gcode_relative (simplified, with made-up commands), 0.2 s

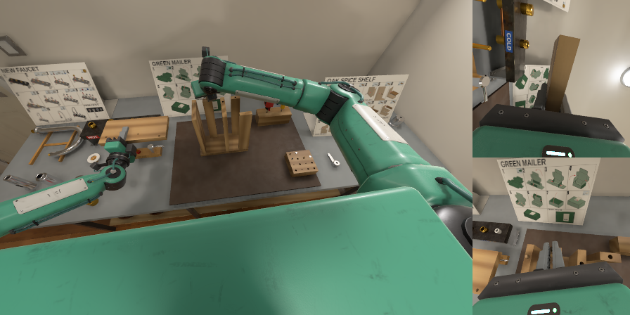R 690 29 297, 65 18 -74, 26 -97 -1, 6. L 614 369 211, 100 -1 -1, 0 -1 100, 18. Base. Head -9 58. Camera 123 -8 706, 52 -8 -85, -15 -99 0

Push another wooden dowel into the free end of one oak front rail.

T1 G91 G1 X-0.6 Y-0.3 Z-0.5 A0.0 B0.0 C0.0 S0.0
T2 G91 G1 X0.0 Y0.0 Z0.0 A0.0 B0.0 C0.0 S0.0
